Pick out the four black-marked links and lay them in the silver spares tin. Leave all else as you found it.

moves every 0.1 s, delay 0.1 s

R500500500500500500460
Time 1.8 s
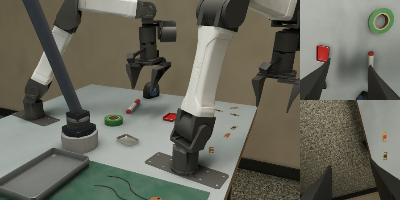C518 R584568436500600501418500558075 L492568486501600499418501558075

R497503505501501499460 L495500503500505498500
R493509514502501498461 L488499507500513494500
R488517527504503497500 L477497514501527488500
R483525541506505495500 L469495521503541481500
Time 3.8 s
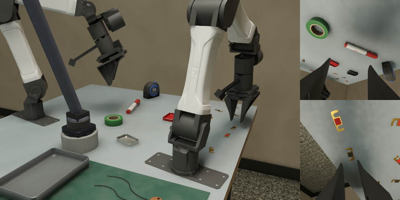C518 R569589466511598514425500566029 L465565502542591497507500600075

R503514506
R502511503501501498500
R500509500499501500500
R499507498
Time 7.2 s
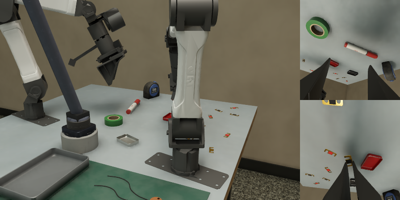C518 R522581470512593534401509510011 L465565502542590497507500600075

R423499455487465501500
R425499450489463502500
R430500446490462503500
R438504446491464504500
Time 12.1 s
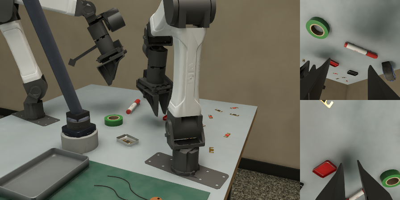C518 R507582467489598517415500447029 L465565502542590497507500600075

R569500549499496499500
R568499549498496499500
R570499548498497499500
R570499547498498499500
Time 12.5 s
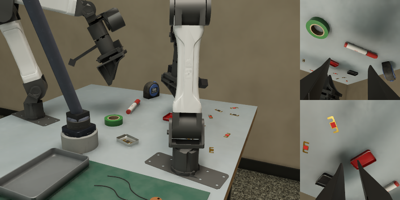C518 R529582484491598518414502448029 L465565502542590497507500600075

R570500543
R563505536497498500500
R554511528496498500500
R538516517495498501500
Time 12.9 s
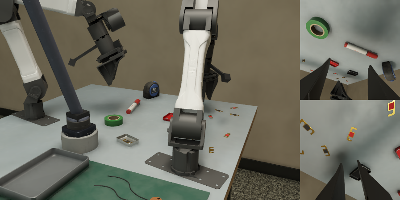C518 R551581501494598520413505450029 L465565502542590497507500600075

R525518509
R512514503
hold
hold
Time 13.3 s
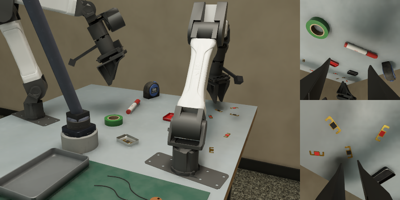C518 R562586507494598518414504450029 L465565502542590497507500600075

R499502498499499501500
R499501499
R499502499
R498506502500500502500
R498511504501500502500
R497515506
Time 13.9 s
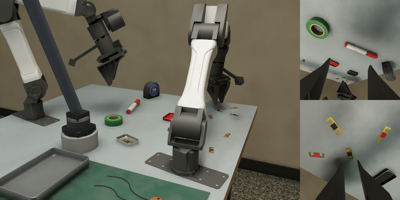C518 R562587506494598516414503449029 L465565502542590497507500600075

R497517507502501502500
R498516506
R499515505502501501500
R497514502501501501500
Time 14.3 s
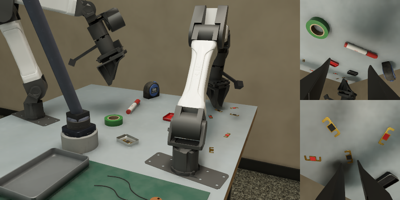C518 R562591507492598516414502449029 L465565502542590497507500600075

R496513499499500502500
hold
R497507499
R497507499499501502480
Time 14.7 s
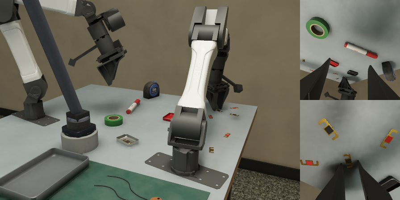C518 R561593507492598516414501449029 L465565502542590497507500600075

hold
hold
R497506499
hold
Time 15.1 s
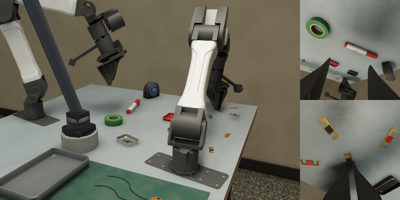C518 R561594507492598516414501450011 L465565502542590497507500600075

R497506499499500502497
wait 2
R497506497504500505500
R497506495509500508500
R496507495514500511500
R497508498518500513500
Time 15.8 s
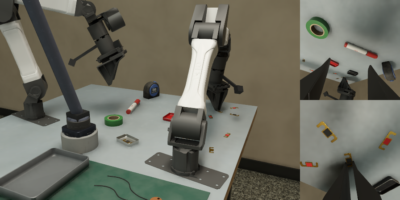C518 R562593505490598520413501451011 L465565502542590497507500600075

R497508500519499513500
R497508502518499513500
R497502507516498510500
R498495512513497506500
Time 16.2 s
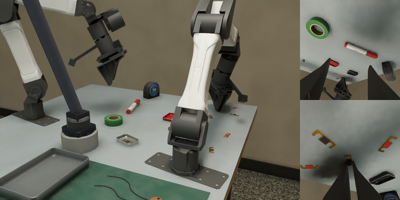C518 R562593504479590539412500452011 L465565502543590497507500600075

R498486512
R498477510507497500500
R494470507
R486467500503498499500
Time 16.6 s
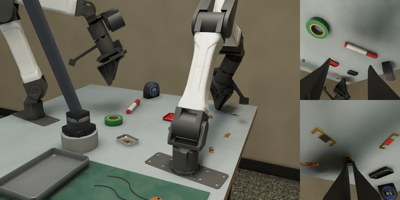C518 R562590506477587544413501451011 L465565502543590497507500600075

R467472484499497499500
R448479468495497499500
R435488455492497498500
R431496449491498497500
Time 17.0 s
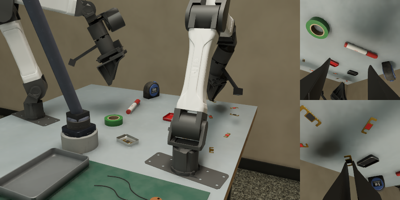C518 R552581503476586545416504447011 L465565502543590497507500600075

R431501446491499496500
R432503446492500495500
R434504446493501494500
R436503447494501494500
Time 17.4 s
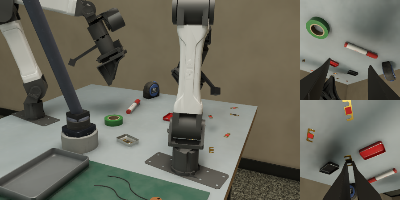C518 R528581486475590535419501441011 L465565502543590497507500600075

R439503446494502494500
R441503446494502494500
R442503444493503494500
R443503442492503494500
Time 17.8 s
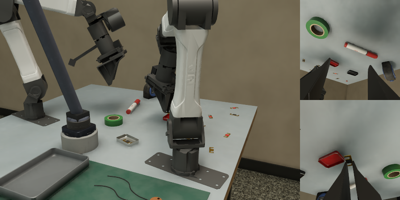C518 R507581470478593528423501436011 L465565502543590497507500600075

R445501438491504494500
R447500436491504494500
R453503439492505494500
R460506445492506495500
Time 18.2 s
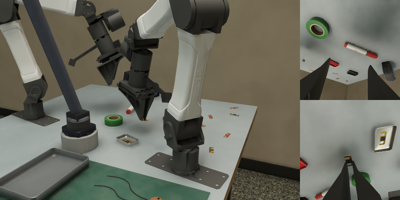C518 R488581453480596521427500431011 L465565502543590497507500600075

R472511458494507495500
R481513471496507496500
R491511483
hold
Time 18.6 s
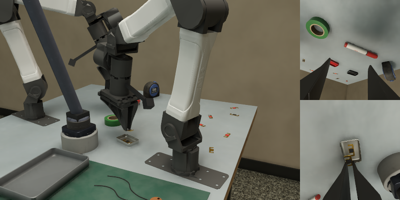C518 R478585439485598514426498432011 L465565502543590497507500600075

hold
hold
R499508503
R499514504501502500500
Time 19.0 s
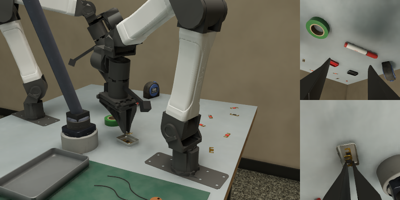C518 R478585438485598515425499434011 L465565502543590497507500600075

R499518504
R497518505502502501500
R496514506
R496511506503502502507
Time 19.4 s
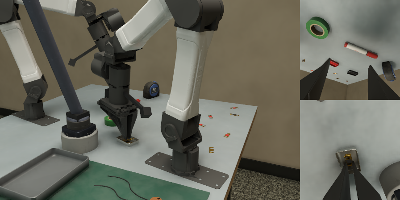C518 R478591438487598514424499435011 L465565502543590497507500600075

hold
hold
hold
hold
hold
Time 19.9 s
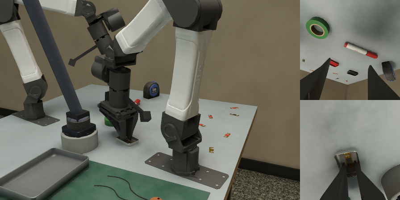C518 R478592438486598515424499435018 L465565502543590497507500600075

hold
hold
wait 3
R499491503
R501481503
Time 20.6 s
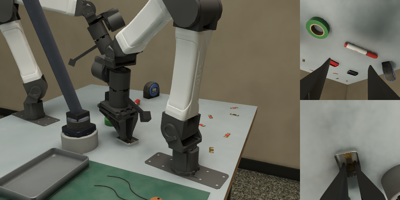C518 R478592438486598515424499435018 L465565502543590497507500600075

R504472507
R513471513500500499500
R531478526499497497500
R549487539498494496511
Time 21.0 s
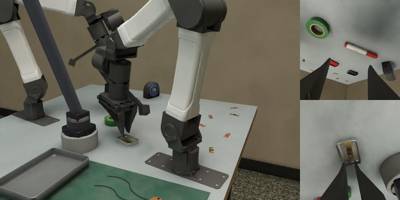C518 R477586441483597518423498437018 L465565502543590497507500600075

R562493549497491495500
R568498553497488496500
R569498554498485497500
R571499552498484498500
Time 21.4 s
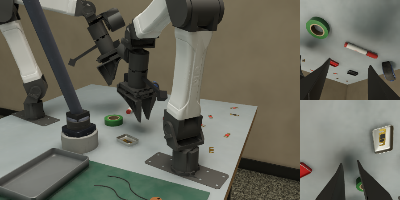C518 R493582456487598518421501439029 L465565502543590497507500600075

R572499549499484498500
R574499546499484499500
R576498543499484499500
R578498541498485499500
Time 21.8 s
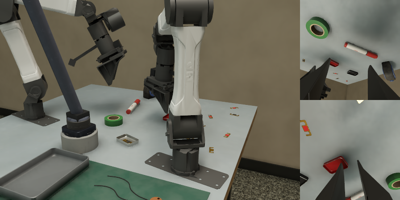C518 R515582473489598517425502434029 L465565502543590497507500600075

R579499537498485499500
R581500531498486499500
R582501526497486500500
R582503522497487500500
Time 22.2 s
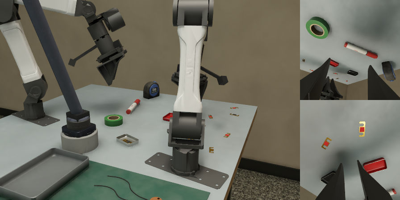C518 R544581488490598516430505428029 L465565502543590497507500600075

R575507517497488500500
R563512511497489500500
R546516505497490501500
R530516502
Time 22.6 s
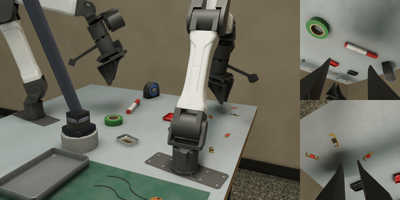C518 R566583494491598515435506425029 L465565502543590497507500600075

R516512500
R506507500
hold
hold
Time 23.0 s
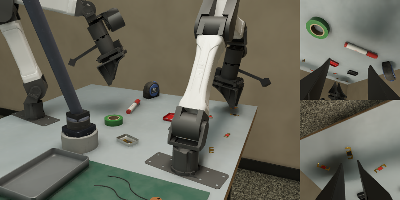C518 R574586495490599513439504421029 L465565502543590497507500600075

R498507502500498501500
R497513504
R497517505501498501500
R498518506
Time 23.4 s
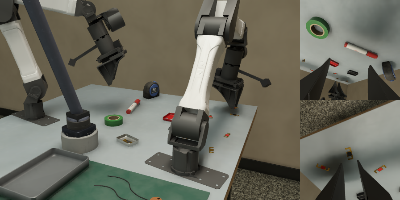C518 R574587495489599512440503420029 L465565502543590497507500600075

R499516506
R500514506
R498513503501499502500
R497512500500499503500
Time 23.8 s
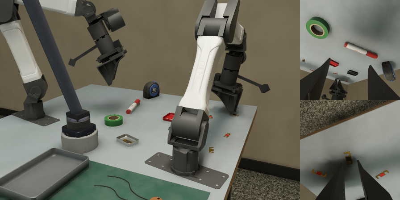C518 R573592495489599512440503420029 L465565502543590497507500600075

R496509499
hold
R496507499500498502480
hold
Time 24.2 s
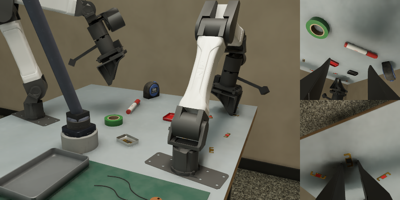C518 R573594495488599512440503420027 L465565502543590497507500600075

hold
R496506500499499502500
hold
R496506500499499502497
R497506499
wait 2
R498506498503499507500
R499506497506499512500
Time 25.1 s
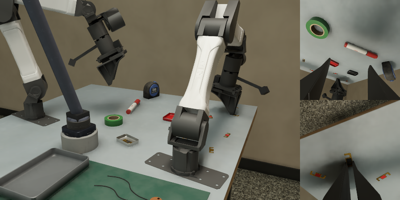C518 R573594495488599512441503420011 L465565502543590497507500600075

R499506497510499516500
R498506499512498519500
R497506500513498519500
R497506501512497518500
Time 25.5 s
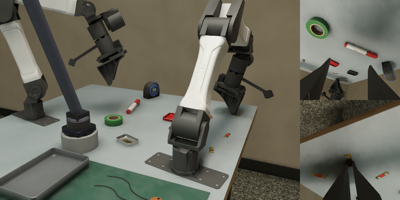C518 R575593494479596519439502421011 L465565502543590497507500600075

R496501505511497514500
R495494510510497510500
R495484509
R494475508
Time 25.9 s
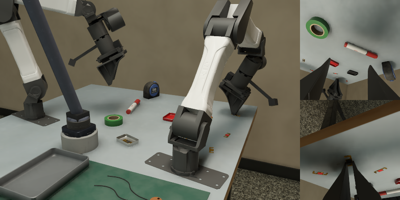C518 R574593494465589529439502420011 L465565502543590497507500600075

R488470505
R479469500
R457474493498501501500
R436481484495503500500
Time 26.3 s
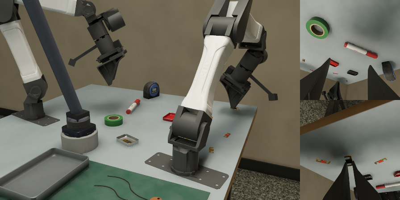C518 R573586497464587532441505419011 L465565502543590497507500600075

R420488476493506499500
R418494472493508496500
R421498469494510495500
R425501467495511493500
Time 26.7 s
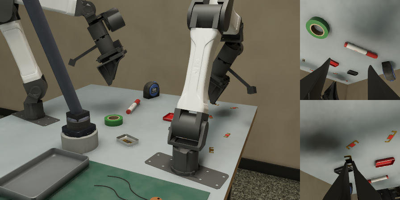C518 R550581490462589527442500418011 L465565502543590497507500600075

R428501464496512493500
R429501461496512493500
R430500459496513493500
R431500456495514493500
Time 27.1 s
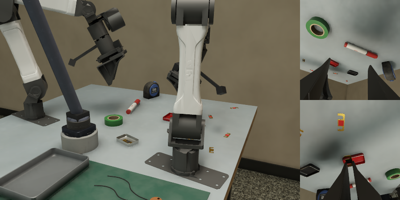C518 R525581478468592522440498420011 L465565502543590497507500600075

R432500452495515493500
R434502448495516493500
R437502445494516493500
R441502444494517493500
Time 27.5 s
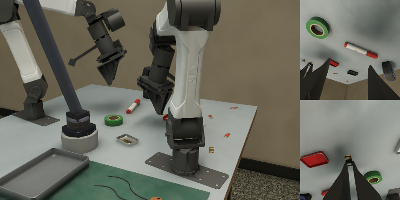C518 R499581461474595518437498422011 L465565502543590497507500600075

R448504447495517493500
R456508450495517494500
R470512459496516494500
R481513470
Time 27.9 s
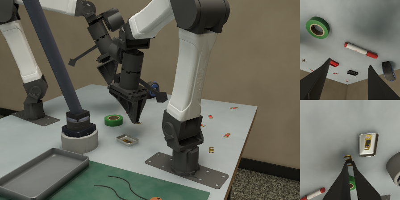C518 R483582446480597515433498426011 L465565502543590497507500600075

R490511483
hold
hold
R498502503501504500500
